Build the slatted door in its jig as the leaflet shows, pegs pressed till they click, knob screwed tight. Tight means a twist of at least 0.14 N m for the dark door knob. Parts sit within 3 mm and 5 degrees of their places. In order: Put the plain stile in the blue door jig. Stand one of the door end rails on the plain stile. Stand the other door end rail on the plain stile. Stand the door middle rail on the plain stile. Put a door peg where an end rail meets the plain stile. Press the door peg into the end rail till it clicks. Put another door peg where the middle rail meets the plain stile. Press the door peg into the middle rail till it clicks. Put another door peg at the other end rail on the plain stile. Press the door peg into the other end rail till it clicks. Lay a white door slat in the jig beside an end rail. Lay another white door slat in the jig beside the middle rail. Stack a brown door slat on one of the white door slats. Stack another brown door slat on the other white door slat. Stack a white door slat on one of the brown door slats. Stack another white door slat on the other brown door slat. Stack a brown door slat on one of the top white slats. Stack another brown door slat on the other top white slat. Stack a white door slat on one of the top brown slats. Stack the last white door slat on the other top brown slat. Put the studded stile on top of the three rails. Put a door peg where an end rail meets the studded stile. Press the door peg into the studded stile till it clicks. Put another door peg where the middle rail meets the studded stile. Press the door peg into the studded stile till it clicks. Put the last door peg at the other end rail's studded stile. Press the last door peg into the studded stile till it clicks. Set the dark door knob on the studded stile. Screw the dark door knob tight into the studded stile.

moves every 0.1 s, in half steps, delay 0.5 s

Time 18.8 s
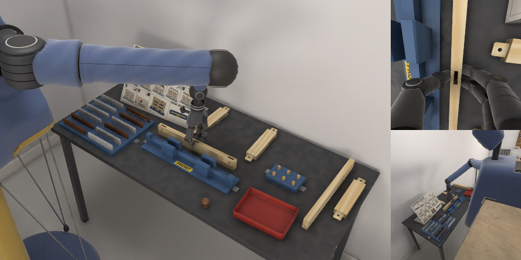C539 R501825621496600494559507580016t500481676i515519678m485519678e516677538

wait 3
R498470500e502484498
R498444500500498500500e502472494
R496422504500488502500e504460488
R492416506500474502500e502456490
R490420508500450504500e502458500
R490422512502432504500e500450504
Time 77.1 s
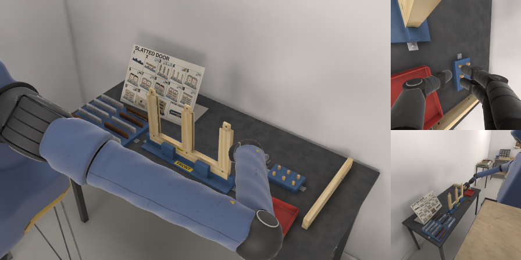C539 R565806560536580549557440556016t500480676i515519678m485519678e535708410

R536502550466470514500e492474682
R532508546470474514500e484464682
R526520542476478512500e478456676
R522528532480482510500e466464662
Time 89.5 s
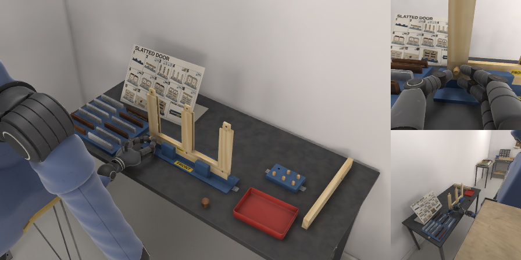C539 R448821616556506582582500443012t500482676i515518678m485515677e450799451

R514494516
R514496518
R512496516
R512496516
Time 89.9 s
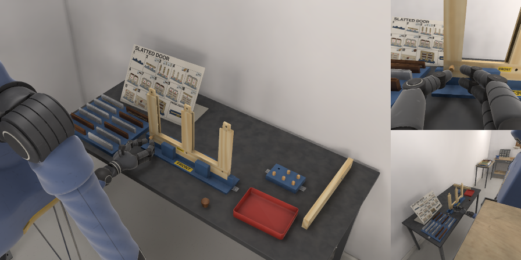C539 R449819611562501578578500438014t500481676i515517678m485517678e445800451

R514496516t500498502
R514496516t500497502
Rt500496503
hold
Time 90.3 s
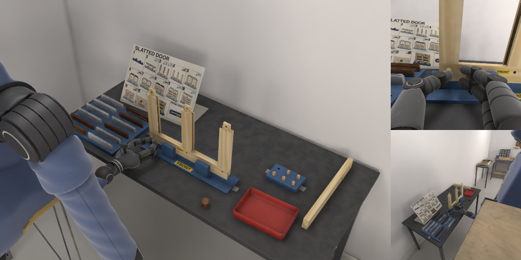C539 R452819613564500577577500436012t500483675i515517678m485517678e445800453

Rt500494504
hold
R504496498t500493504e504498504
R490496480t500492504e498500490
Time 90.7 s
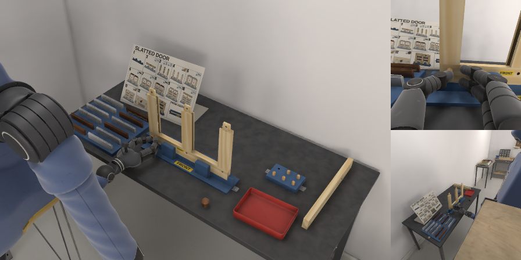C539 R452819615563500577577500437011t500484675i515517678m485517678e445800454

R478496460500502500500t500492502i500501500m500502500e494502470
R474496440496500500500t500498499e490502448
R506492428486500496500t500502498e510496428
R550492422474500492500t500504498e548480416
R590490422464498490500e588464414
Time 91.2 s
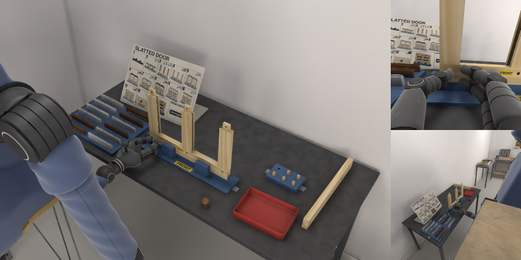C539 R452819614563500577577500437012t500482677i515517678m485517678e446800453

R610488426460494490500e610448416
R616488428458494490500e620438420
R616486430458492488500e624426424
R612486430458490488500e624414426
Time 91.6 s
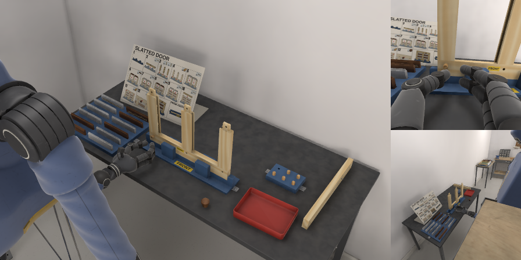C539 R450819603564503577577497437019t500477678i515518678m485518678e446800443

R608488428458488488500e620404426
R602488428458486488500e618394428
R592490430458484486500e612384430
R586488430458482486500e606374434
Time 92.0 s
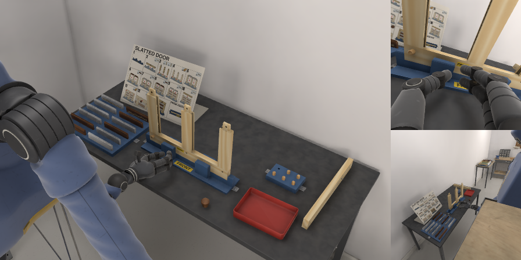C539 R474817586562522576578472445017t500480677i515518678m485519678e472786422

R580490432458480486500e600366438
R578490436458478486500e596360442
R576490440458474486500e586356448
R578488454458472486500e576360460
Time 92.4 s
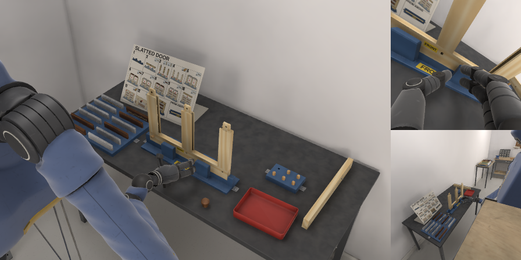C539 R497816571558539572579450464016t500480677i515518678m485519678e496766408

R582490466458470486500e566372476
R584492476458468488500
R584492488460468492500
R584490502462470494500
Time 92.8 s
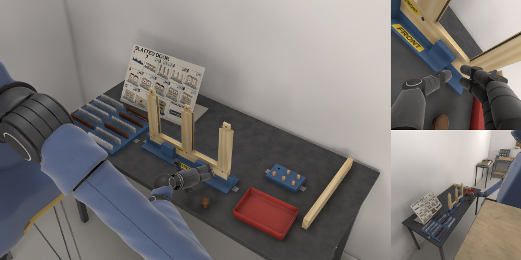C539 R514815557553553566575435492016t500480677i515518678m485519678e514740397

R582490512462470496500
R584488522462470498500
R586486530460468502500
R586484538458466504500e534500594
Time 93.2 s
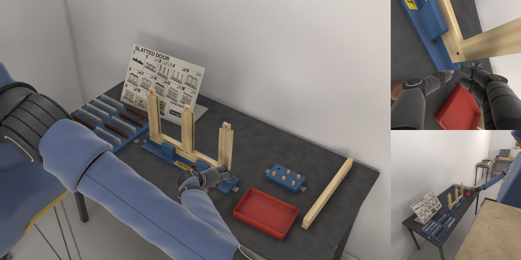C539 R531814550546566559565429527016t500480677i515518678m485519678e525719394

R582482544458468506500
R576478548460468510500
R570478552460468512500
R566480552460470514500
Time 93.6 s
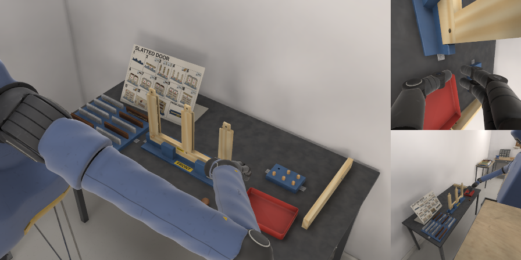C539 R549813552538578550553438558016t500480677i515518678m485519678e531714404

R558486554462472516500
R554488554464474516500
R548496552466474516500e506472686
R540516548470476516500e500458682
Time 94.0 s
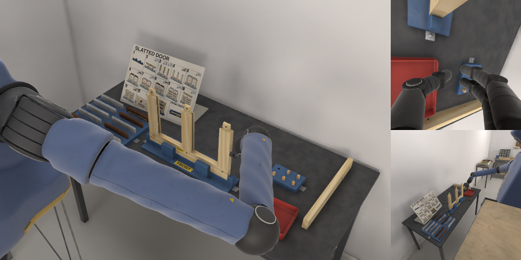C539 R566810560524591534538459583016t500480677i515518678m485519678e537715427

R532528540476482514500e492456662
R516532524486490506500e490472606
R502526510e494486554
R496514500e498496524
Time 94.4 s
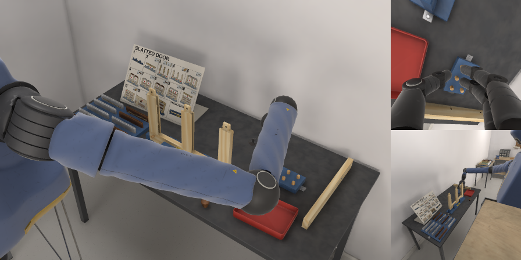C539 R579809570509599514522485596016t500480677i515518678m485519678e540712460

hold
hold
hold
hold
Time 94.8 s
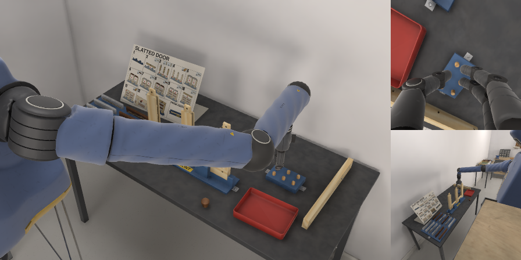C539 R585815575499600500512500599016t500480677i515518678m485519678e539705480

hold
R496496500500500500500
R496494498
hold
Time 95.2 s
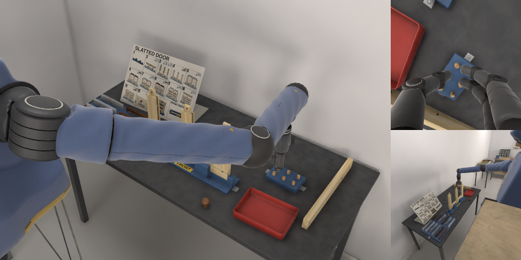C539 R585816576500600500512500599016t500480677i515518678m485519678e539705481

hold
hold
R498516500e496502522
R498534502500502502500e492500530
R498538502
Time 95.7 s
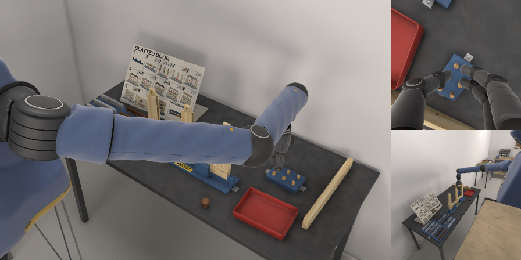C539 R585816576500600500512500599016t500480677i515518678m485519678e539705481

R498532500500500500500
R496528498
R498520498t500504500i500496500m500496500
R498508498t500505500i500495500
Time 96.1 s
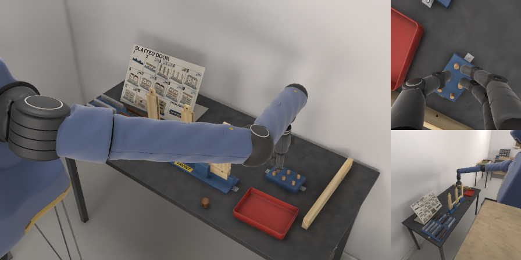C539 R585820576499600500512500599016t500480677i515518678m485519678e539704483

R496502498t500505500i500495500m500496500
Rt500505500i500495500m500495500
Rt500505500i500499500
Rt500501500m500495500
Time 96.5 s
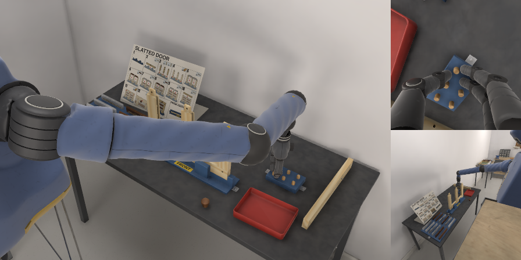C539 R585826576499600499512501599016t500480677i515518678m485519678e537706485

Rm500495500
Rm500495500
Rt500503499i500498499m500500499
Rt500507498i500496499m500499499
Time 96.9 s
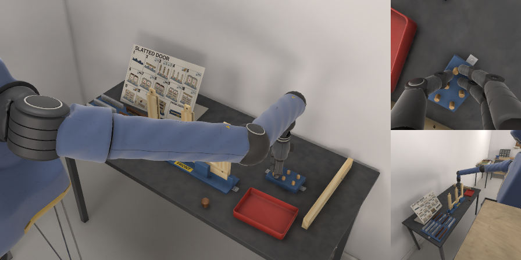C539 R585826576499600499512501599007t500484677i515514679m485513678e537707485

Rt500508497i500495498m500499498
Rm500498499
Rt500506498
R496502500
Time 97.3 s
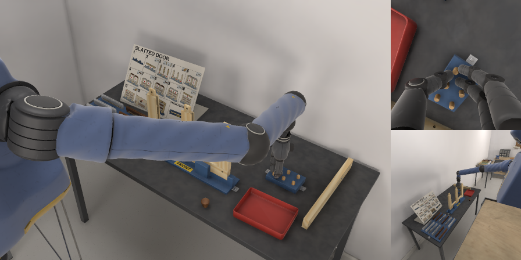C539 R585826576499600499512501599005t500483677i515514678m485508678e537707485

hold
R496500500
R496494500
R496486500
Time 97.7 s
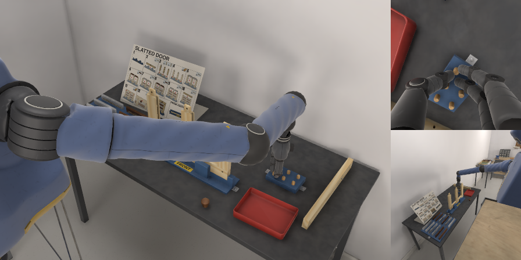C539 R585827576499600499512501599002t500486676i515514678m485507676e537707485

R496478500
R496470498t500504498i500493497
R496456498
R494444496502502498500
R482446488508510494500
R470458474516518488500
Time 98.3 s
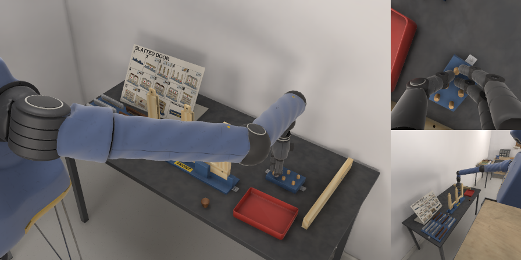C539 R585825576499600500512501599001t500487676i515515678m485507676e538706484

R458472460526524486500
R448484454532528484500e510506342
R442494450536532484500e500508340
R430498448540536486500
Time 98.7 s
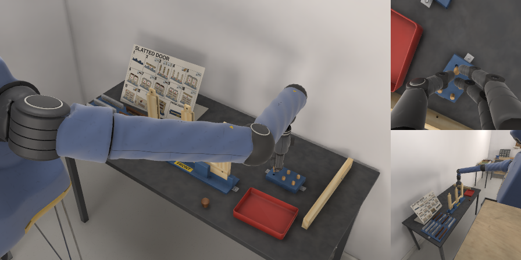C539 R584817576501600501513499599001t500487676i515514678m485507676e539703481

R422500442546542488500
R412498440550544490500
R408496444552542494500
R408494450552540498500
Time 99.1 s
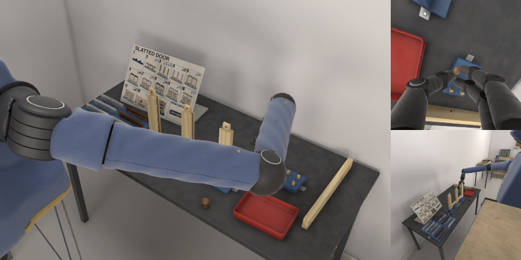C539 R576812568514598517530479593001t500487676i515514678m485507676e543703453

R412494458548538502500e470492404
R414496468546534506500e474496428
R416498476544532508500
R416504482542530510500
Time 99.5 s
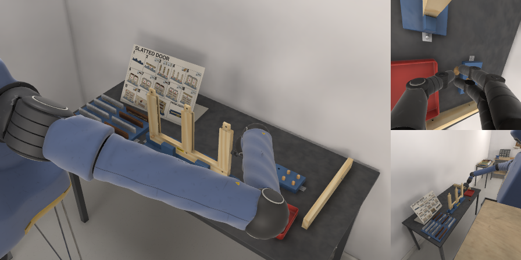C539 R558811556532585542554447566001t500487676i515514678m485507676e538704414

R418506492542528512500
R418508500542528512500
R414512510544528512500
R408518518546528514500e460614524
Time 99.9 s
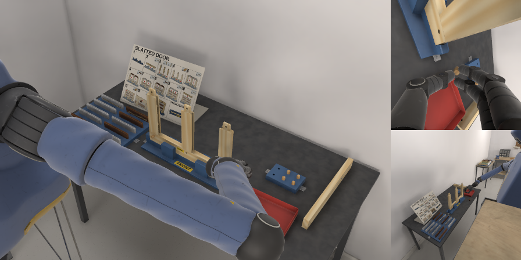C539 R543810550541572555567435535001t500487676i515514678m485507676e534703401

R404522526550528516500e448632536
R404522536552526516500e440640550
R402524542554524514500t500503499i500492497e428646558
R402524550554520514500e414648562
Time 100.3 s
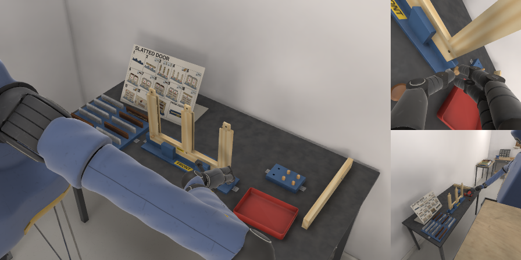C539 R524811550548558566578438497001t500487676i515514678m485507676e527716397

R402526556556518512500e402646562
R404526564558516512500e396638568
R408524574558512512500e392624576
R420520580554508510500e394608572
